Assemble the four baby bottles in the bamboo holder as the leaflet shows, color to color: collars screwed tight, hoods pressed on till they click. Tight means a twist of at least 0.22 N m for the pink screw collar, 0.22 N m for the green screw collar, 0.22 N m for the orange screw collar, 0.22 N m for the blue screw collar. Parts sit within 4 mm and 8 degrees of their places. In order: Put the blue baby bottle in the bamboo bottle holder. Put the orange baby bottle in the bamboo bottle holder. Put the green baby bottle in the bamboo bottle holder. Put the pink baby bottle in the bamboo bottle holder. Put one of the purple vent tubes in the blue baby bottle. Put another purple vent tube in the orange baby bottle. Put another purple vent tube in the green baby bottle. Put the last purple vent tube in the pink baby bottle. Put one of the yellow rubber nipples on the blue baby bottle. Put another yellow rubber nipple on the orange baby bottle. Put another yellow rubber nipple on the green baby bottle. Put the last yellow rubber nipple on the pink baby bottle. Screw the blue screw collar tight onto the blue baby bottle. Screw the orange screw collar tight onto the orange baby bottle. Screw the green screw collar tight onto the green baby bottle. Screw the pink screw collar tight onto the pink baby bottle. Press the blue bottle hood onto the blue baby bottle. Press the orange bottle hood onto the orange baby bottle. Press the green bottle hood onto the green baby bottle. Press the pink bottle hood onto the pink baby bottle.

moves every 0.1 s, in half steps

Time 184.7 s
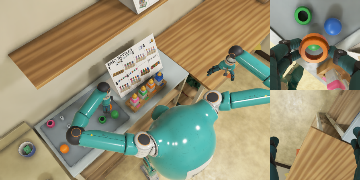C560 R640794444500600500404500529126t500425646i512574647m488574647e690747389 L467825409500600501498499600043t500530645i512470646m488470646e436761340

L593442569499470498500e526472599
L596446570499470498500
L598454569500470500500
L601470572500468500500
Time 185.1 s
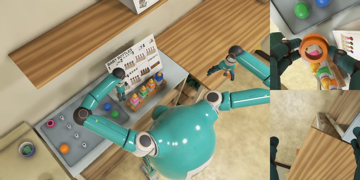C560 R640794444501600500404501529126t500425646i512574647m488574647e690747390 L488814423499600501475499597043t500530645i512470646m488470646e444755362

L604488573499468498500
L607496574499468498500
L605498575500468500500
L606498576500468500500
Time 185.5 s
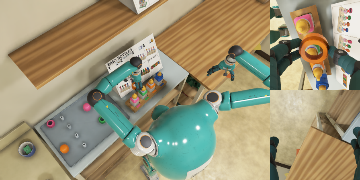C560 R640794444501600500404501529126t500425646i512574647m488574647e690747390 L511812440499600500452500588043t500530645i512470646m488470646e460753385

L604500573502468499500
L594504567502470499500
L581508558502474499500
L553518538502484499500
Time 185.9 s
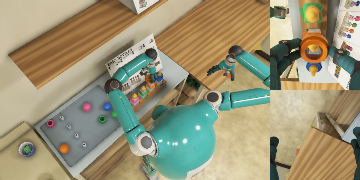C560 R640794444500600500404501529126t500425646i512574647m488574647e690747390 L532813454499600500433499575043t500530645i512470646m488470646e480753400

L529524521502492499500
L511516508500496500500
hold
L500500500502500499500
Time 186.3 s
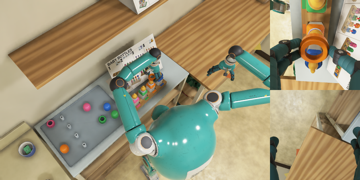C560 R640794444500600500404500529126t500425646i512574647m488574647e690747390 L536816457499600500430499572043t500530645i512470646m488470646e484755403

hold
hold
L496512500
L493528499
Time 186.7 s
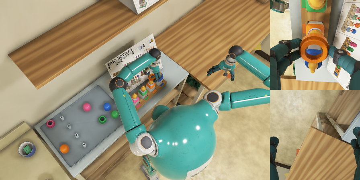C560 R640794444500600500404500529126t500425646i512574647m488574647e690747389 L536817457499600501430499572043t500530645i512470646m488470646e483756403

L496542500
L500548500
L502546499
L502538499
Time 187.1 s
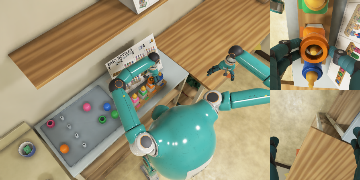C560 R640794444500600500404500529126t500425646i512574647m488574647e690747390 L536826457500600501431499572043t500530645i512470646m488470646e482761403

L500528500
L500516500
hold
L498504501
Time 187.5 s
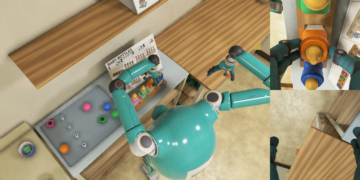C560 R640794444500600500404500529126t500425646i512574647m488574647e690747389 L536830456500600501431499572043t500530645i512470646m488470646e482763404

hold
hold
L498504501501548502500
L498504501503598501500
L498504501502616499500
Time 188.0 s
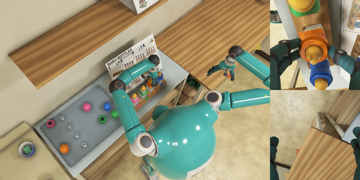C560 R640794444500600500404500529126t500425646i512574647m488574647e690747390 L536830457500600501460499592043t500530645i512470646m488470646e482764404

L499504503502618499500
L499504503504620498500
L498506501504620498500
L498506501504618498500e498506501
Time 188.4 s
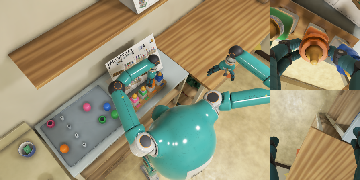C560 R640794444500600500404500529126t500425646i512574647m488574647e690747390 L536830457501600501546499589043t500530645i512470646m488470646e481767404

L501506502504618498500
L500504500504614498500
L500504500504614498500
L500504500504614498500
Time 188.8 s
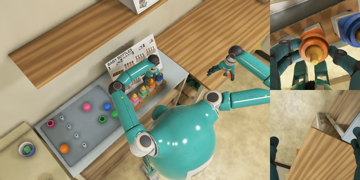C560 R640794444500600500404500529126t500425646i512574647m488574647e690747390 L536830456501600500597499522043t500530645i512470646m488470646e481768404

L500504500504614498500
L500504500501612497500
L499504498501612497500
L499504498503612496500
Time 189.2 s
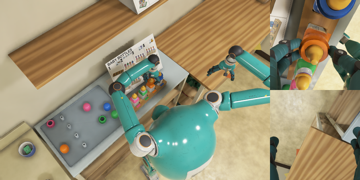C560 R640794444500600500404500529126t500425646i512574647m488574647e690747390 L536830456500600500587500451043t500530645i512470646m488470646e481771405

L499504498501612497500
L499502498501612497500
L499502498501612497500
L499502498501612497500
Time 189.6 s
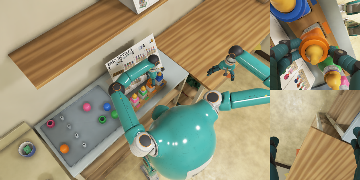C560 R640794444500600500404500529126t500425646i512574647m488574647e690747390 L536830456500600500522499402043t500530645i512470646m488470646e481772405

L499502498502604499500t500480494i500517496m500517496
L499502498500564500500t500493499i500506499m500506499
Lt500501500i500499500m500499500
L497502499499504498500t500502500i500498500m500498500
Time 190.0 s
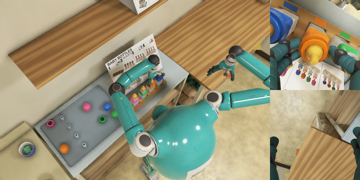C560 R640794444500600500404500529126t500425646i512574647m488574647e690747389 L536830456500600499462499407044t500531645i512469646m488469646e481773405

Lt500503500i500497500m500497500
Lt500504500i500496500m500496500
Lt500505500i500496500m500496500
hold
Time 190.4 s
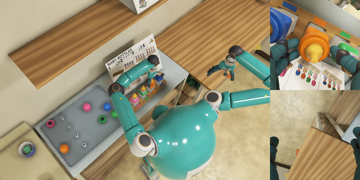C560 R640794444500600500404500529126t500425646i512574647m488574647e690747389 L536831456500600499462499408053t500536645i512465646m488465646e480773404

Lt500502500
hold
L500500500500496500500
L503500501498484501500
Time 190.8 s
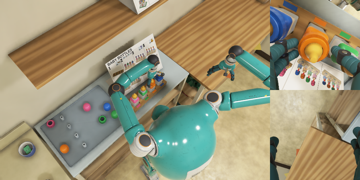C560 R640794444500600500404500529126t500425646i512574647m488574647e690747389 L536830456500600499464499407057t500537645i512464646m488464646e480773405

L503500501498470501500
L500500500501462502500
L498500501501460502500
L500500500498462501500
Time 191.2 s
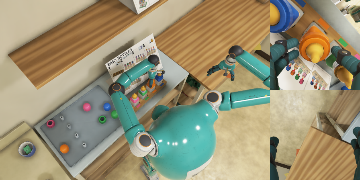C560 R640794444500600500404500529126t500425646i512574647m488574647e690747389 L536830456500600499492499400057t500537645i512464646m488464646e481773405

L502502499498456501500
L500500500498430501500
L501500502498400501500
L501500502498386501500
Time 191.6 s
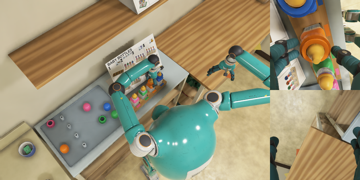C560 R640794444500600500404500529126t500425646i512574647m488574647e690747389 L536830456501600499550499413057t500537645i512464646m488464646e481772405

L501500502498384501500
L501500502498384501500
L501500502496384502500
L501500502496384502500
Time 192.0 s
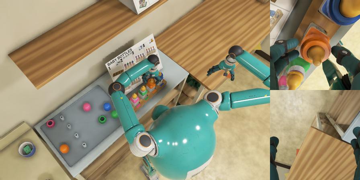C560 R640794444500600500404500529126t500425646i512574647m488574647e690747390 L536830456501600500599499484057t500537645i512464646m488464646e481771404

L501500502499382503500
L499500503499384503500
L498500501496384502500e502482499
L498500501496384502500
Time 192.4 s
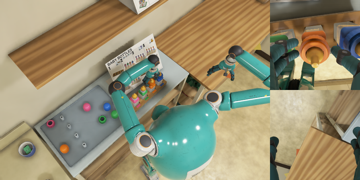C560 R640794444500600500404500529126t500425646i512574647m488574647e690747390 L536831457500600500576499565057t500537645i512464646m488464646e481768404

L498498501498382501500
L498500501498384501500
L500500500498384501500
L499500498496384502500
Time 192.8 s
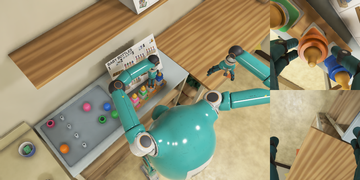C560 R640794444500600500404500529126t500425646i512574647m488574647e690747389 L536831457500600501497499600057t500537645i512464646m488464646e482765404

L499500498496384502500
L500500500498384501500
L500500500498382501500
L499500498496384502500
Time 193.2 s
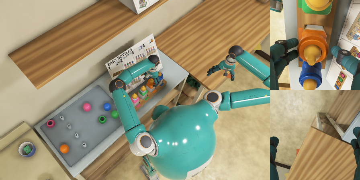C560 R640794444500600500404500529126t500425646i512574647m488574647e690747389 L535831456499600500421499561057t500537645i512464646m488464646e482762404

L499500498496384502500
L502498499498384501500
L501498497498392501500t500496500i500504500m500504500
L502500499498432501500t500495500i500505500m500505500
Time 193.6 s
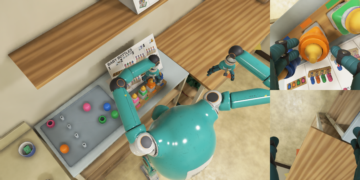C560 R640794444500600500404500529126t500425646i512574647m488574647e690747389 L535830456499600500401499485054t500536645i512465646m488465646e484758404

L500502500498476501500
Lt500495500i500505500m500505500
Lt500495500i500505500m500504500
Lt500501500i500499500m500501500
Lt500491498i500507499m500506499
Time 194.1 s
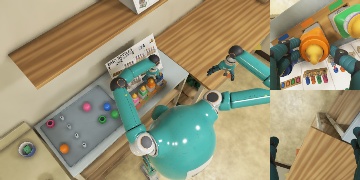C560 R640794444500600500404500529126t500425646i512574647m488574647e690747389 L535831456499600499402499480048t500533646i512468647m488469646e484758404

Lt500480494i500515497m500514497
L500500500500508500500t500472490i500521494m500521494
L498500501502548499500t500474491i500521494
L498500501502592499500t500473491i500523494m500522494
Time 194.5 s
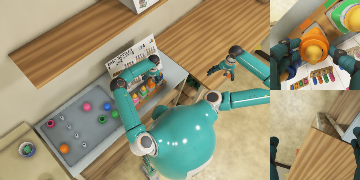C560 R640794444500600500404500529126t500425646i512574647m488574647e690747389 L535831456499600500400499506043t500530645i512469646m488470646e484759404

L498500501502612499500
L499500503504616498500
L499500503504616498500t500474491
L498500501502616499500
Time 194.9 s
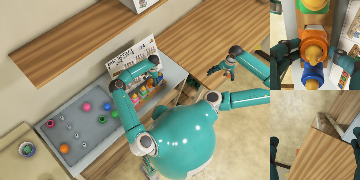C560 R640794444500600500404500529126t500425646i512574647m488574647e690747389 L535831457500600500440500580043t500530645i512469646m488470646e482763404

L500502500503616501500
L501502502504618498500
L501502502504616498500
L501502502504616498500
